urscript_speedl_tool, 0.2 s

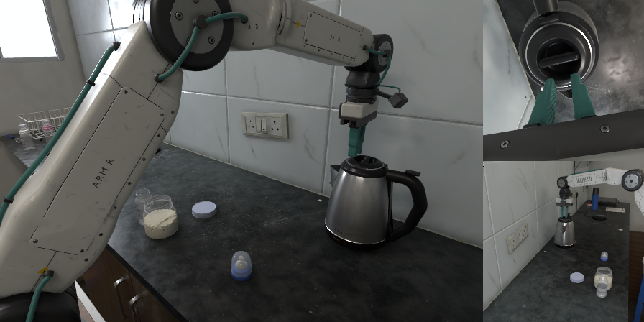R 276 237 650, 0 100 0, -65 0 -76, 20. Camera 472, -1 37 93, 100 3 0

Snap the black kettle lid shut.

speedl(in_tool([-0.002, -0.001, 0.037, 0.00, 0.00, 0.00]), a=5)
rq_move(208)
